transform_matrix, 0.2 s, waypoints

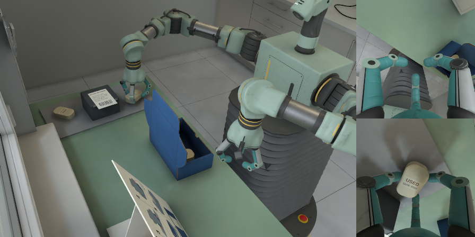R 493 -407 29, 0 0 -100, -40 92 0, 56, tips 0 -39 141, 29 18 140, -30 18 139. L 453 191 169, 0 -7 -100, 92 -38 3, 37, tips 0 27 133, 23 -13 133, -23 -13 132. Base. Camera 955 639 839, -43 -65 -63, -85 52 4
right matrix: -0.915 -0.403 -0.002 0.493 -0.403 0.915 0.002 -0.407 0.000 0.003 -1.000 0.029; gripper: 0.056; thumb: 0.000 -0.039 0.141; index: 0.029 0.018 0.140; middle: -0.030 0.018 0.139
left matrix: 0.383 0.924 -0.002 0.453 0.922 -0.382 -0.071 0.191 -0.066 0.025 -0.997 0.169; gripper: 0.037; thumb: 0.000 0.027 0.133; index: 0.023 -0.013 0.133; middle: -0.023 -0.013 0.132
base: 0.000 0.000 0.000

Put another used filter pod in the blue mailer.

right matrix: -0.919 -0.395 0.000 0.484 -0.395 0.919 0.002 -0.375 -0.001 0.001 -1.000 0.112; gripper: 0.041; thumb: 0.000 -0.027 0.136; index: 0.024 0.011 0.137; middle: -0.024 0.009 0.136
left matrix: 0.383 0.924 -0.002 0.453 0.922 -0.382 -0.071 0.191 -0.066 0.026 -0.997 0.169; gripper: 0.038; index: 0.024 -0.013 0.133; middle: -0.023 -0.014 0.133
base: 0.000 0.000 0.001
